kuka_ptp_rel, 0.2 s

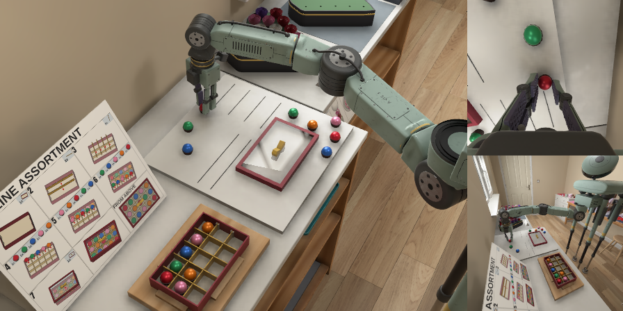R joints 31 96 -94 45 98 -91 -61, 910 -97 50, 0 0 -100, 97 -25 0, 26. Torso joints 605. Base. Camera 221 900 1183, 34 -57 -75, -86 -51 0

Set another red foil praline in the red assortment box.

PTP_REL {A1 -0.08, A2 2.20, A3 -1.40, A4 0.28, A5 2.55, A6 -0.54, A7 0.26}
GRIP(22.0)
